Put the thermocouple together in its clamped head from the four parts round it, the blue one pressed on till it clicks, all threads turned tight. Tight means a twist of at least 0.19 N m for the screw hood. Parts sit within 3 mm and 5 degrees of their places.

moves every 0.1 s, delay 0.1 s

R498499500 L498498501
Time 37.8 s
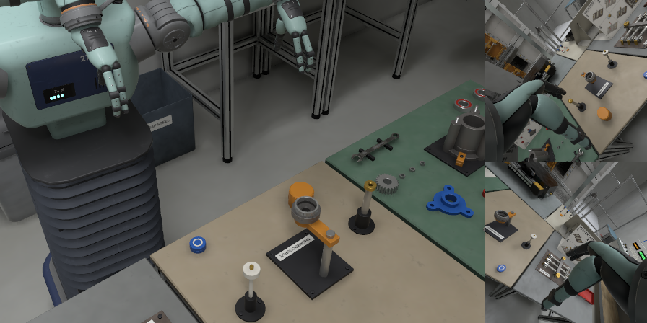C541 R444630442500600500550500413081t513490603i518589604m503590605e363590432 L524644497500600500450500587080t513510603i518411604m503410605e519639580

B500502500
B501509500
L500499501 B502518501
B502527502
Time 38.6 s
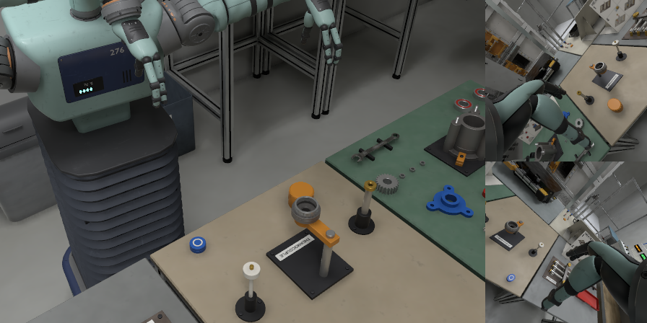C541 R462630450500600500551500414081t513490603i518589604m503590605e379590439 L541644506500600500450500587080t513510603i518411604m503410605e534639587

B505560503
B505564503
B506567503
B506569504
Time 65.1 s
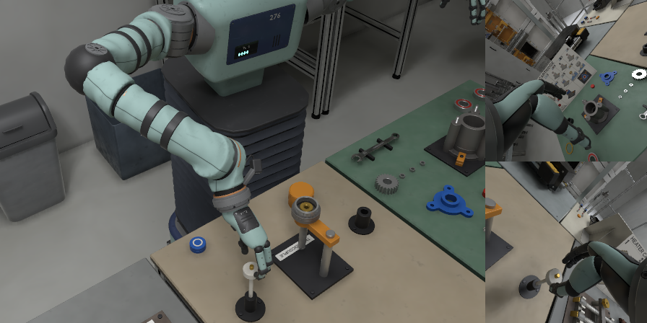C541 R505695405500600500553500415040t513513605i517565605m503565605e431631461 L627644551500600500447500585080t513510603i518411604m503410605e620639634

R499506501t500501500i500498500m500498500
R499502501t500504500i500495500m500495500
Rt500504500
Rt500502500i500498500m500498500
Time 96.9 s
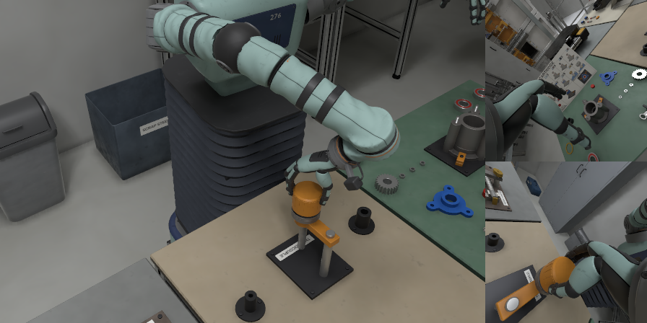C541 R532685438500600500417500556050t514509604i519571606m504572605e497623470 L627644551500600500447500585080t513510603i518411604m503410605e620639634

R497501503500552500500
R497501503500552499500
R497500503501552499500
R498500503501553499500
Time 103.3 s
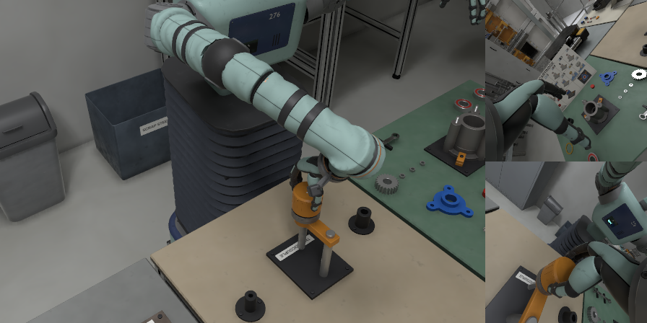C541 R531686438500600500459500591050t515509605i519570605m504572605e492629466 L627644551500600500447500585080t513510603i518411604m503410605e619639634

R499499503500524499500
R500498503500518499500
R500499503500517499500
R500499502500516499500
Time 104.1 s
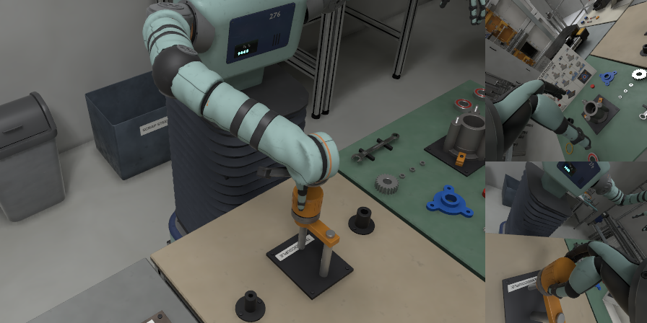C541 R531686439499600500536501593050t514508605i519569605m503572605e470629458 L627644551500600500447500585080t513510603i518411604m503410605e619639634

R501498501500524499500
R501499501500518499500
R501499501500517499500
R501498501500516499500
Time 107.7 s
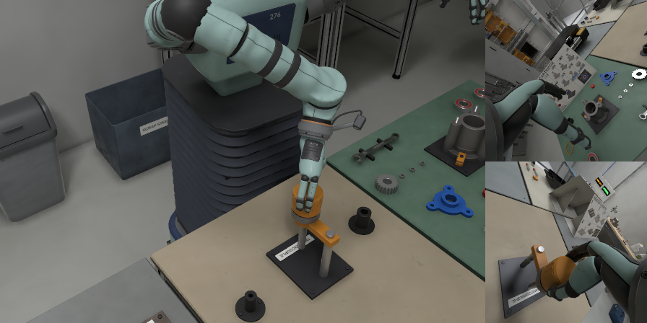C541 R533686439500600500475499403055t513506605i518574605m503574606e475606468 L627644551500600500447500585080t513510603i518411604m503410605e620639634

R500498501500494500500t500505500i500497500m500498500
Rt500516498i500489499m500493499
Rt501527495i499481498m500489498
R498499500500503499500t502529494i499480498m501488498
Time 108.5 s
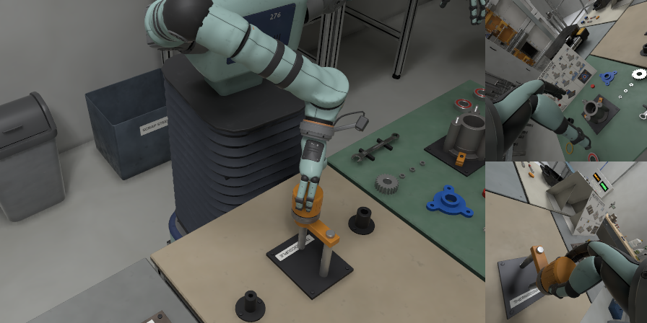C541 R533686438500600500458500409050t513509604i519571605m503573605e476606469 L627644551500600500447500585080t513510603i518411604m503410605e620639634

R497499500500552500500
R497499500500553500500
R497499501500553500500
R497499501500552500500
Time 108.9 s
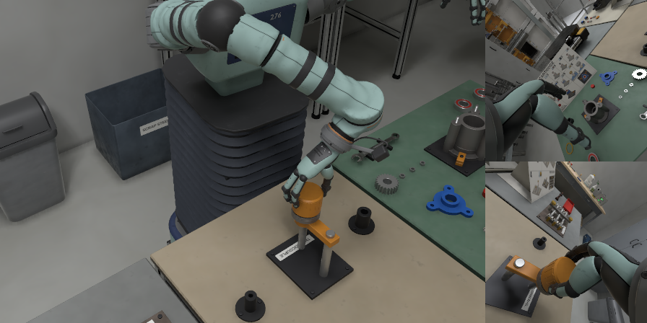C541 R532686438500600500405500468050t514509605i519571605m503572605e489612471 L627644551500600500447500585080t513510603i518411604m503410605e620639634

R497499502500552500500
R497499502500553500500
R497499502500552500500
R497499503500552500500
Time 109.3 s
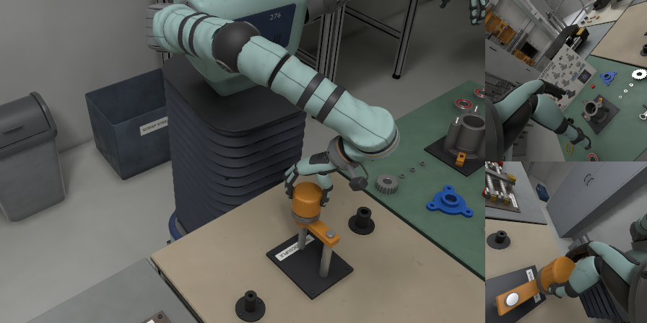C541 R532686438500600500412500547050t515509605i519571605m503572605e496623470 L627644551500600500447500585080t513510603i518411604m503410605e620639634

R497499503500553500500
R498500503500553500500t499531493
R498500503500552500500
R498499503500550500500
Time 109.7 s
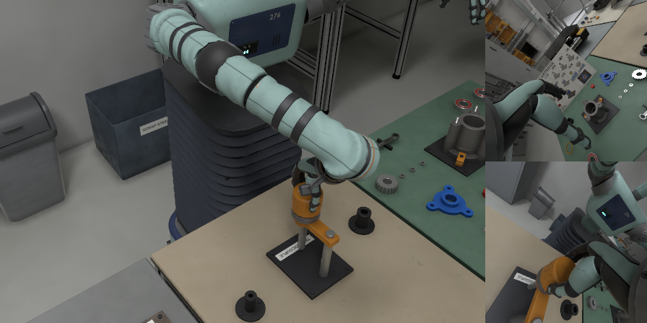C541 R531686438500600500472500596050t515509605i519571605m503572605e489629464 L627644551500600500447500585080t513510603i518411604m503410605e620639634

R499499503500538500500
R500499503500525499500
R500499502500519499500
R500499502500518500500
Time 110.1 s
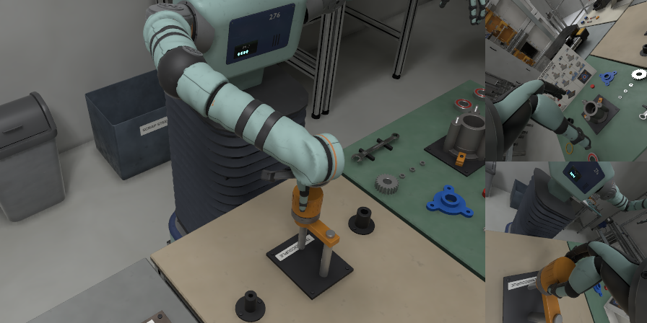C541 R531686439500600500524500597050t515508605i519570605m503571605e473629458 L627644551500600500447500585080t513510603i518411604m503410605e620639634

R500499502500517500500
R500499502500519499500
R500499502500532500500t499532492m501488498
R500499502500546500500
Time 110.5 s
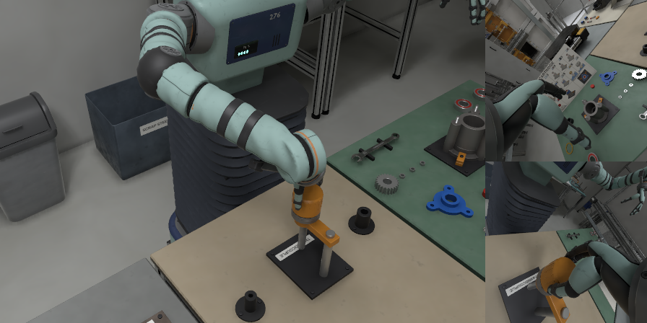C541 R531686439500600500553500585050t514508605i519570605m503571605e464629457 L627644551500600500447500585080t513510603i518411604m503410605e620639634

R500499502500552500500
R501499501500552499500t500525496i499486499m501491499
R501499501500544499500t501509500i499495500m500497500
R501499500500534499500t502500500i500501500m499500500e492478509
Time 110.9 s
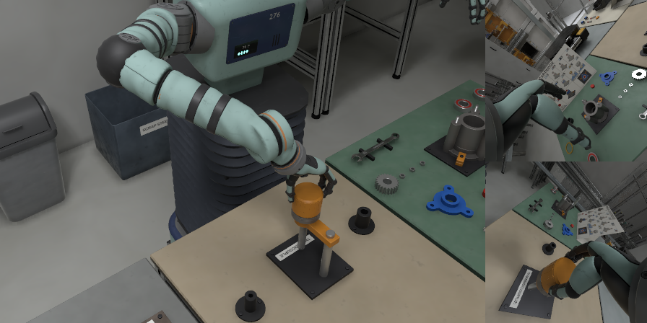C541 R531686440500600500597500526050t512508604i519570605m504572605e447624459 L627644551500600500447500585080t513510603i518411604m503410605e620639634

R500499500500519500500t502499500i500502500m500501500
R499499500500504500500t501499500i500502500m500502500
R499499500500487500500t501499500i500502500m500502500
R498499500500472500500t500494500i500505500m500505500
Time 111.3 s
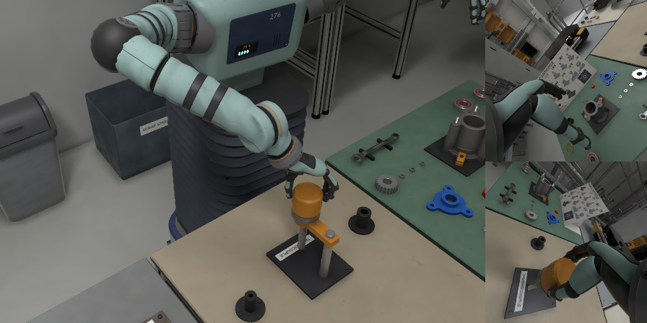C541 R532686440500600500600500506055t513505605i519572605m503574605e444618461 L627644551500600500447500585080t513510603i518411604m503410605e620639634

R497499499500459500500t500493500i499506500m500506500
R497499499500450500500t499496500i499504500m500503500
R498499500500447500500t499500500
R499499500500446500500m500499500
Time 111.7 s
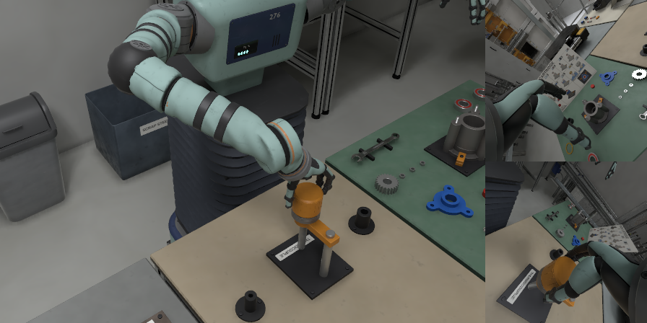C541 R531686439500600500576500565066t513499605i518577606m503579605e451626458 L627644551500600500447500585080t513510603i518411604m503410605e620639634

R499498500500446500500
R500498500500446501500t500501500
R500498500500446501500
R500498500499446501500
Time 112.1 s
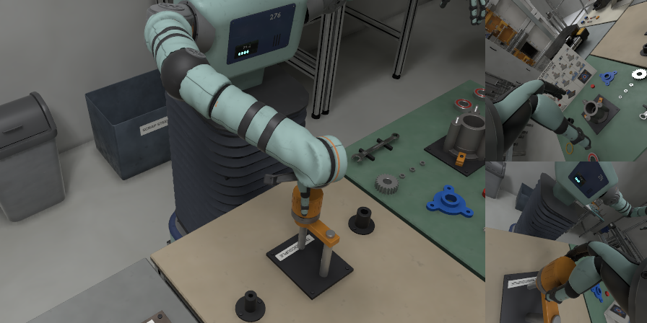C541 R531687438501600500503500600065t513500605i518577606m503578605e474630458 L627644551500600500447500585080t513510603i518411604m503410605e620639634

R500498500499446501500
R500497500499446501500
R499497500498445501500
R498498500498445501500
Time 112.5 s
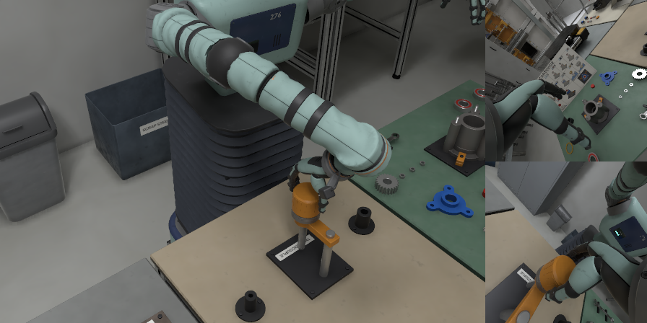C541 R532686438502600501429500571064t513501605i518577606m503578605e493629466 L628644551500600500447500585080t513510603i518411604m503410605e620639634

R499498500499445501500
R499498500499446501500
R499498500499446500500
R500498501499446500500
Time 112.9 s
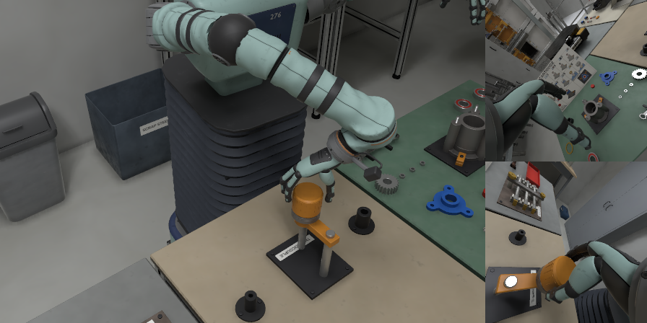C541 R532686438500600501400500495064t513501605i518577606m503578605e494619470 L627644551500600500447500585080t513510603i518411604m503410605e620639634

R500498501499447500500
R500498501500447500500
R500498502500447499500
R499498502500447499500t500502500i500498500m500497500
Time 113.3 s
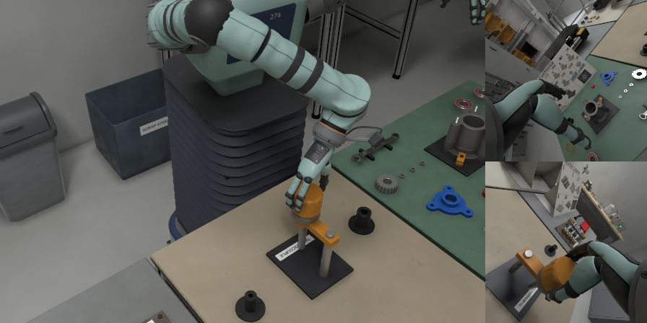C541 R533686438499600500437500423064t513501605i518577606m503578605e484609470 L627644551500600500447500585080t513510603i518411604m503410605e620639634

R499499502501447500500t500504500i500496500m500495500
R498499502501448500500t500504500i500496500
R498498501500456499500t500504500i500496500m500495500
R498498501500466499500t500504500i500496500m501500500
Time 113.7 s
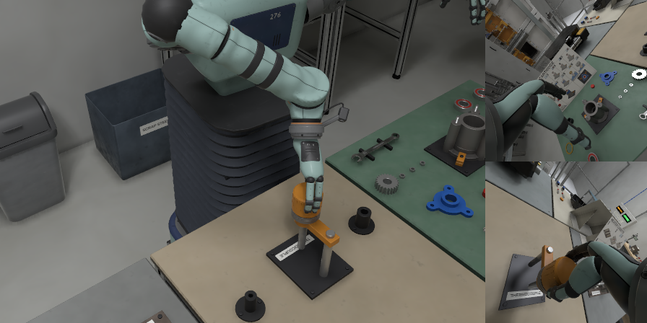C541 R533686439499600500511500401058t513504605i518574605m503575606e467606467 L627644551500600500447500585080t513510603i518411604m503410605e620639634

R498499501500481499500t500504500i500501500
Rt500504500
Rt500504500i500497500m500498500
Rt500515498i499488499m500494499
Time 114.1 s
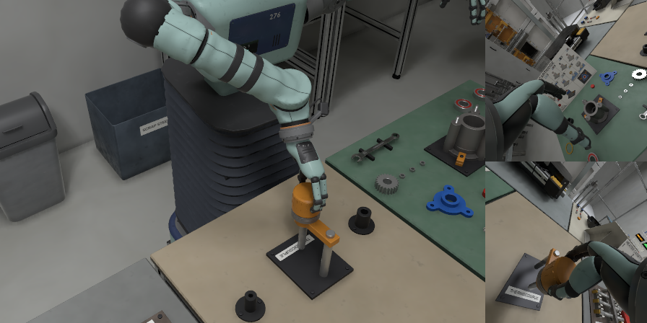C541 R533686439500600499535499406054t513508605i518574605m504575606e458607465 L627644551500600500447500585080t513510603i518411604m503410605e620639634

R499499499501503500500t501526495i499481498m500489498
R499499499501514500500t502529494i499480498m500489498
R499498499500528500500t502531493i499479497m500487498
R499498499500541500500
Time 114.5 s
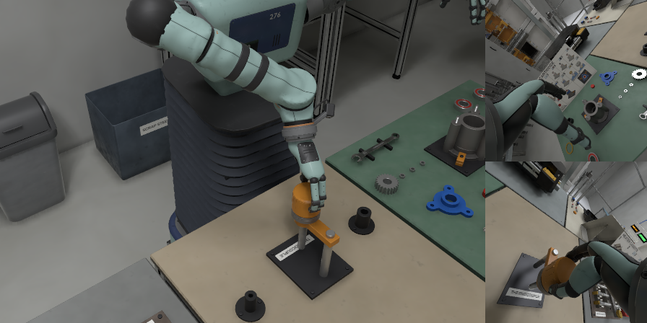C541 R533686439500600500520500402050t513509604i518571605m503573605e460607465 L627644551500600500447500585080t513510603i518411604m503410605e620639634

R498499499500547500500
R498499500499538500500
R498498501499525500500
R497498501500519500500
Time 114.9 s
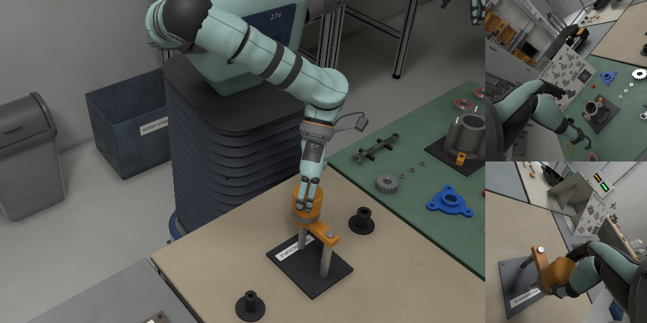C541 R533686438501600500462500408050t513509605i518571605m503572605e475607468 L628644551500600500447500585080t513510603i518411604m503410605e620639634

R497499501500518500500
R498499501500517501500
R498499501500517501500
R498498501500518500500
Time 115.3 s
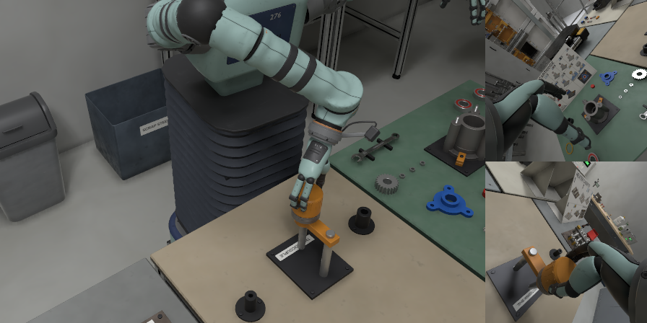C541 R533686438500600500438500421050t513509605i518571605m503572605e481608469 L627644551500600500447500585080t513510603i518411604m503410605e620639634

R498498501500518500500
R498499501500517500500
R498499502500517500500
R499498501500495500500
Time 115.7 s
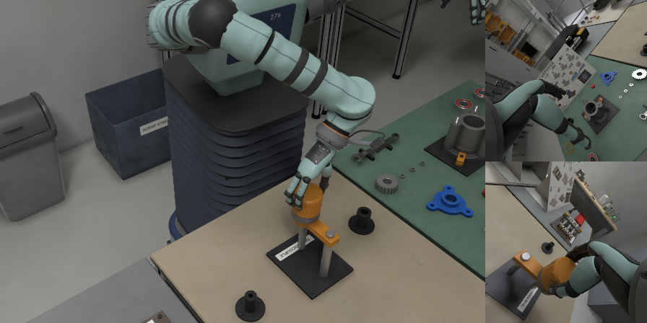C541 R533686438500600500419500441050t514510605i518571605m503572605e486610470 L627644551500600500447500585080t513510603i518411604m503410605e620639634

R499498501
hold
R498498501500500500500
hold
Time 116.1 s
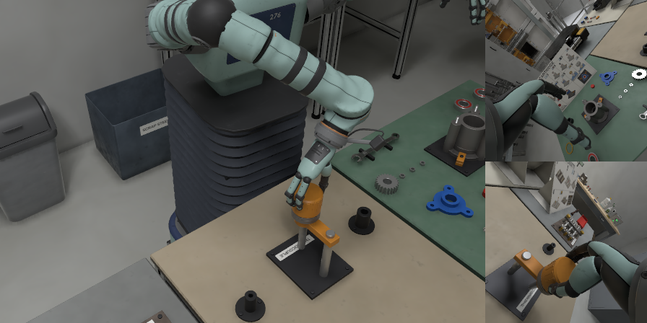C541 R533686438500600500424500435050t514509605i518571605m503572605e486610470 L627644551500600500447500585080t513510603i518411604m503410605e620639634

R499498501500504500500t499531492
R498498501500516500500
R497498501500530500500
R497499501500543500500
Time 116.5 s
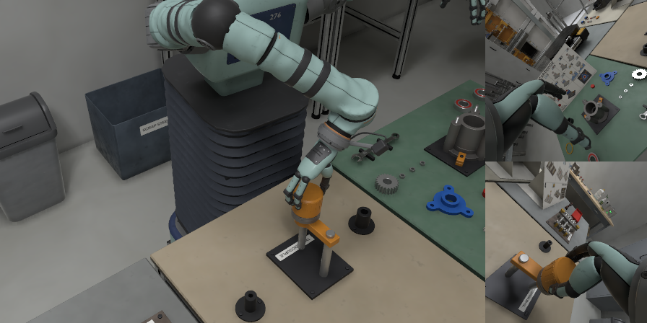C541 R533686438500600500414500449050t513509605i518571605m503572605e487611470 L627644551500600500447500585080t513510603i518411604m503410605e620639634

R497499501500551500500
R497498502500554500500
R497499502500554500500
R497499503500554500500
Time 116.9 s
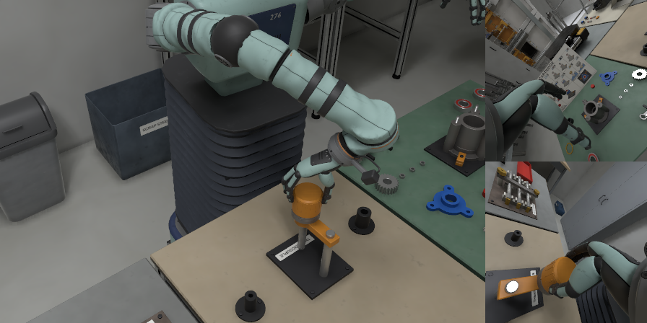C541 R532686437500600500403500524050t513510604i518571605m503573605e496620471 L627644551500600500447500585080t513510603i518411604m503410605e620639634

R497499504499554500500
R498499504500554499500
R498499504500555499500
R498499504500555500500
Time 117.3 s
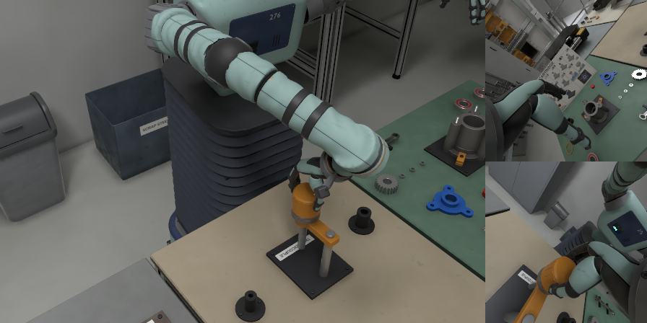C541 R531687438500600499451501587050t513509604i518571605m504572605e493629466 L627644551500600500447500585080t513510603i518411604m503410605e620639634

R499499504500555500500
R500499503500554499500
R501499503500554499500
R501499502500555499500
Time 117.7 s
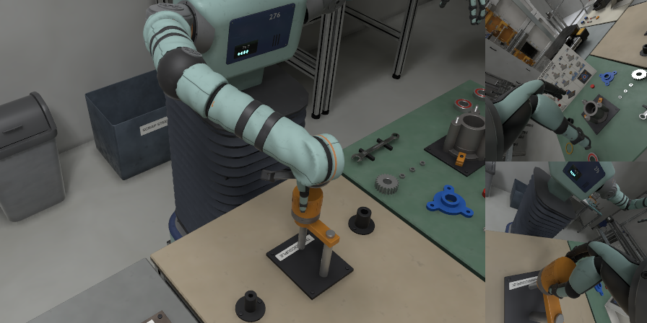C541 R531687439499600499531501595050t513509604i518570605m503572605e473630458 L627644551500600500447500585080t513510603i518411604m503410605e620639634

R501499502500555499500
R502499501500555499500
R502499500499555499500t505532493i499482497m500489499
R503499499499555500500
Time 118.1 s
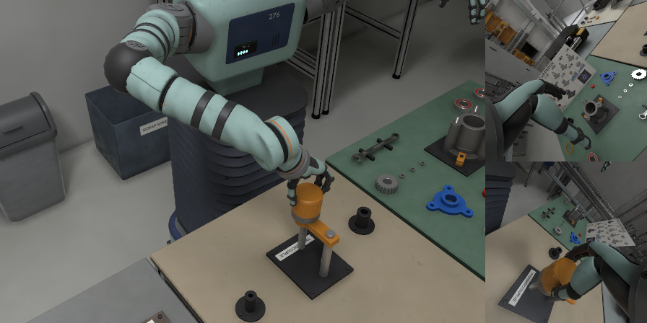C541 R531687440499600500591501542049t506509604i520569605m504572605e450627458 L627644551500600500447500585080t513510603i518411604m503410605e620639634

R500499500500495500500t514532493i497483497
Rt519532494m499488498
hold
hold
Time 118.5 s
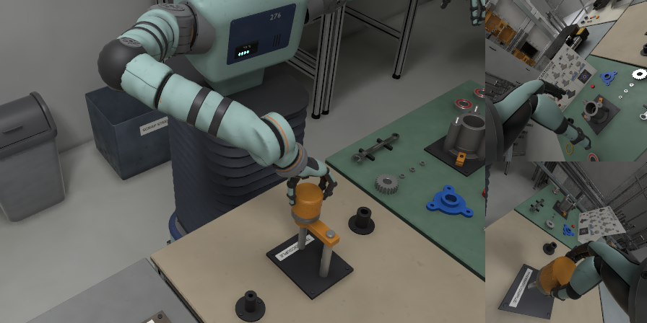C541 R532687439499600500593501536050t510507604i519570605m503570606e447625458 L628644550500600500447500585080t513510603i518411604m503410605e620639634

Ri498481497m501491498
R498499503500502500500
R499499503500512500500t511533493
R499499503500523500500
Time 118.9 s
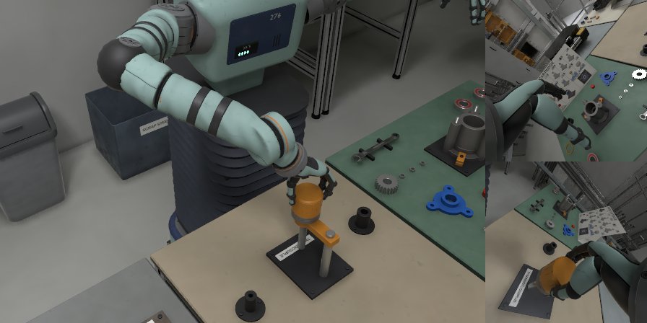C541 R532687439499600500594501533050t508508604i518570605m503571606e446625458 L627644551500600500447500585080t513510603i518411604m503410605e620639634

R499499503500520500500t514533493
Rt517533493i497481497
R500499499500503500500
R500499499m500488498
